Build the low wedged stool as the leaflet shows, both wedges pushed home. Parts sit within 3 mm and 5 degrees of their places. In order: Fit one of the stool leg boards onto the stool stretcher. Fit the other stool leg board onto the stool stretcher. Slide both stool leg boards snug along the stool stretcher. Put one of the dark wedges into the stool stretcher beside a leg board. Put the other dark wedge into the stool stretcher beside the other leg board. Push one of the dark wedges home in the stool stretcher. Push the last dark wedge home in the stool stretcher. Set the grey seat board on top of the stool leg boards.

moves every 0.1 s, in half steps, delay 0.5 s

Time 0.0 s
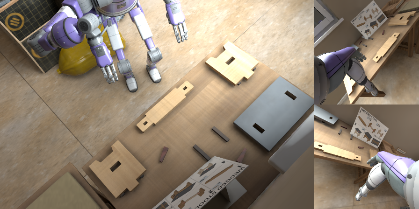C562 R417781440500600500536500407096t515488623i521606624m504606625r487607622e339764469 L488777483500600500465500594096t515512623i521394624m504394625r487393622e536755550

hold
Lm500502500
Li498500500m500519499r500511501
Li496500500m500544485r500542494
Li495500500m501555462r502564467
Lm502542456r503552448
Li498500500m502519468r503525455
Lm501505487r501503475
Lm501501494r500500492
Lm500500495r500499496
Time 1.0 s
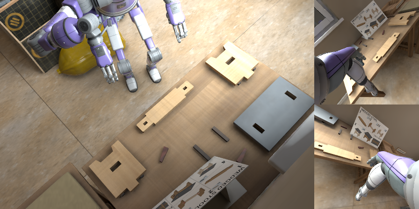C562 R417781440500600500536500407096t515488623i521606624m504606625r487607622e339764469 L488777483500600500465500593081t515512623i517394624m504438610r488436614e536755550

Rm500498500
Ri498500500m500481499r500489501
Ri496500500m500456485r500458494
Ri495500500m502444462r502436467
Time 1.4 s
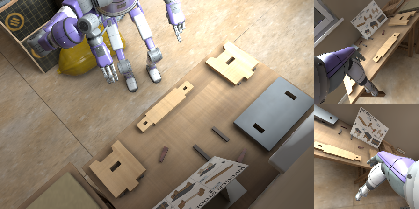C562 R417781440500600500536500407096t515488623i521606624m504606625r487607622e339764469 L488777483500600500465500593071t515512623i516395624m506457578r490460568e536755550

Rm502458456r503448447
Ri498500500m502482468r502477457
Rm501496486r501496478
Rm500499494r500499493
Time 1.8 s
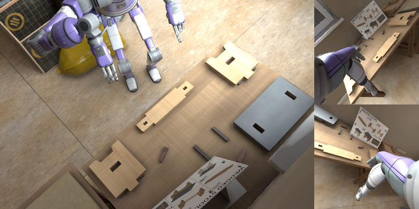C562 R417781440500600500536500407092t515488623i519606624m504585623r487591622e339764469 L488777483500600500465500593071t515512623i516394624m506457574r490460566e536755550

Rm500500496r500500495
Rm500500497r500501496 B501499501
B504495505
B509490510
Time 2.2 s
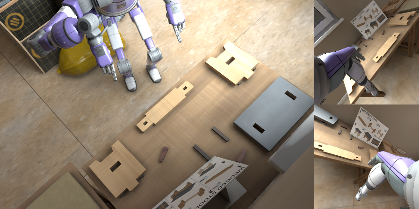C562 R417781440500600500536500407072t515488623i516605624m506544579r490540572e339764469 L488777483500600500465500593071t515512623i516394624m506457574r490460566e536755550

B513484516
B517480521
B521476525
B524472528
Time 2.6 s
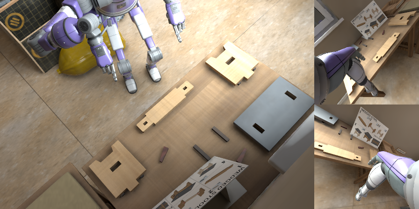C562 R417781440500600500536500407072t515488623i516605624m506544575r490540566e339764469 L488777483500600500464500593071t515512623i516394624m506457574r490460566e536755550

B527468532
B529466534
B531465536
B532464538
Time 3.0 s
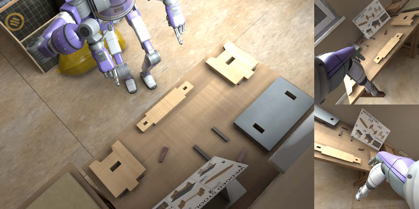C562 R420781432500600500540500409072t515488623i516605624m506544575r490540566e340764459 L488777479500600500460500592071t515512623i516394624m506457574r490460566e533755549

B532464539
B532464538
B531465536
B529466534
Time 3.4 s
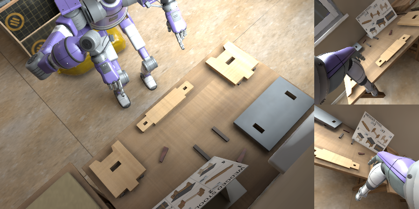C562 R425781418500600500549500413072t515488623i516605624m506544575r490540566e344764438 L489777471500600500451500587071t515512623i516394624m506457574r490460566e527755545

B527468532
B525471530
B522475526
B518479522
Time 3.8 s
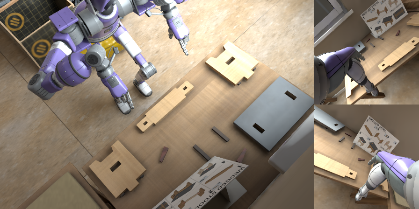C562 R435781400500600500559500420072t515488623i516605624m506544575r490540566e353764407 L492777461500600500441500580071t515512623i516394624m506457574r490460566e520755539

B514484516
B509489511
B505494507
hold
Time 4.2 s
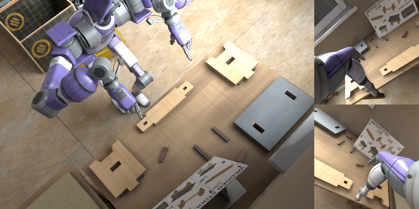C562 R443781388500600500566500425072t515488623i516605624m506544575r490540566e361764388 L495777454500600500434500575071t515512623i516394624m506457574r490460566e515755534

hold
hold
hold
hold
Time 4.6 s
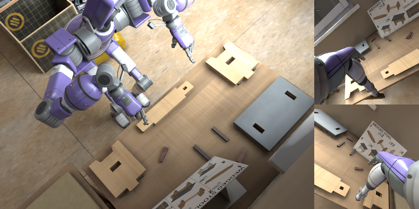C562 R447781384500600500569500428072t515488623i516605624m506544575r490540566e364764381 L496777451500600500431500572071t515512623i516394624m506457574r490460566e514755532

R505508505t500505501i500496501 L520504500496488499500t500495501i500504501
R512518512500500498500 L543510500492476499500t500490501i500510501
R520530522502500498500t500505501i500496501 L571520501488460500500t500488501i500511501
R527540531503500496500t500504501i500495501 L593530501484446499500t500487500i500512500
R534548539503500494500t500508502i500491502m500500498r500500499 L606540501480440496500t500489501i500511501m500500499r500500499
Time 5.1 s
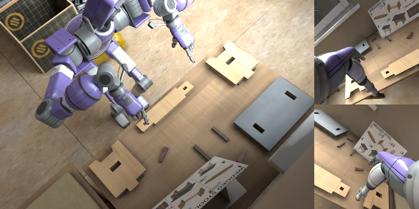C562 R447781384500600500569500428072t515488623i516605624m506544575r490540566e365764381 L496777452500600500431500572071t515512623i516394624m506457574r490460566e514755532

R537552543505502495500t500503501i500497501m500500499r500499500 L608548499480438496500t500498500i500503500m500500501r499500500
R538552548505502495500t500500499i500501499r500500501 L604550498480438498500t500499500i500501500m500500501e504524499
R538554548t500497499m500500501r500500501 L606552499480436498500m500500501r500500501e506520491
R538554548503500496500 L606556499480438498500i499500500
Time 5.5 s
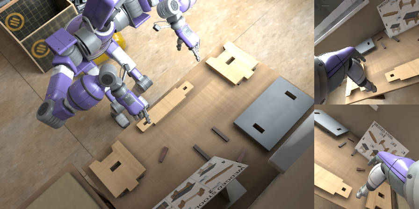C562 R450785387501600501569500428064t515493624i516601625m506544575r490540566e368767380 L507780451501600493417504555055t515501624i516405625m506457574r490460566e514759535

R538556548505500495500i499501500 L608560499482436501500
R536554547505502495500 L604562498482436501500
R535554545505502495500 L600562498482438501500
R529546540505500495500 L594564497482440501500
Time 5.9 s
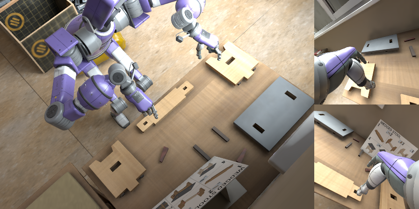C562 R458796397505600504568499427058t515497625i516597626m506544574r490540566e376772380 L530790451507598481401510512046t515495625i516412625m506457575r489460566e515764535

R523540533505500497500 L586562495484444501500e499522447
R516528523 L564552495488458500500
R512520514 L541536495492472499500
R504512509500500498500 L519520497496486499500
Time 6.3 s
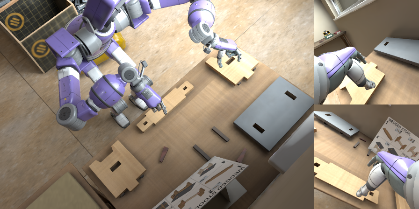C562 R466808407508599506568499427061t515495624i515598625m506544574r490540567e385778381 L552803451517595474407507465046t515495624i515411625m506457575r490460566e516771528

L507506497
L500500500
hold
R500502500 L500502500
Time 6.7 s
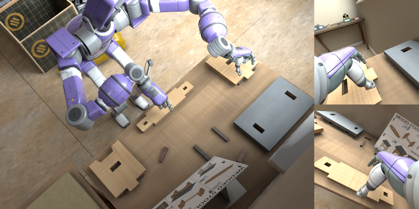C562 R471816414510599509568500426061t515495625i515598625m506544574r490540567e390782383 L569815450525593472425501434046t515495624i515411625m506457575r490460566e516775518

R500516500 L502514498
R502534502 L503528496
R502546502502500500500 L503534496498500500500
R501548504 L503534496
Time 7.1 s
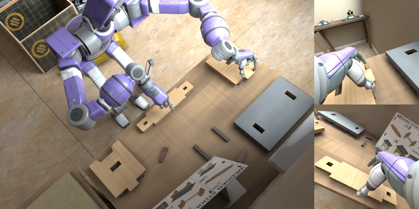C562 R471817414511599509568499426061t515495625i515598625m506544574r490540567e390782383 L571816450527592472427500431046t515495624i515411625m506457575r490460566e516776518

R502540502 L503530496
R502528502 L503522496
R500516500 L502514498
hold
